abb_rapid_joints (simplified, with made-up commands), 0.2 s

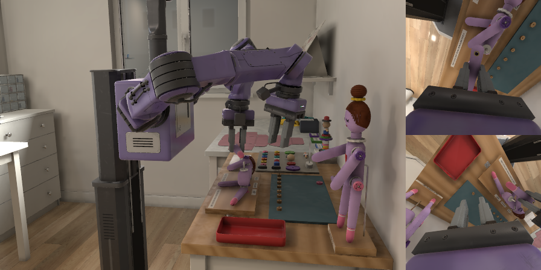R joints 124 54 69 105 -20 -115 29, 447 -215 230, -16 10 -98, -83 53 19, 27. L joints 126 10 74 112 -33 -81 39, 317 -64 172, -4 -4 -100, 96 26 -5, 22. Torso joints 678. Base. Camera 451 -1228 438, -20 96 -19, 98 20 -2
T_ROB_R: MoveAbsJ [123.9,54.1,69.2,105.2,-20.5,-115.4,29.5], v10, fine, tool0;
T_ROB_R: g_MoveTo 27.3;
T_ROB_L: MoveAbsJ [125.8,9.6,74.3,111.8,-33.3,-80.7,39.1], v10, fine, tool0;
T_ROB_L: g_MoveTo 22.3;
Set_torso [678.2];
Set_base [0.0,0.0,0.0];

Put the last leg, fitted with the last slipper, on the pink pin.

T_ROB_R: MoveAbsJ [119.2,58.8,68.8,112.2,-38.4,-107.6,27.3], v300, fine, tool0;
T_ROB_L: MoveAbsJ [117.8,5.7,75.0,104.1,-30.5,-87.5,23.6], v200, fine, tool0;
T_ROB_L: g_MoveTo 0.2;
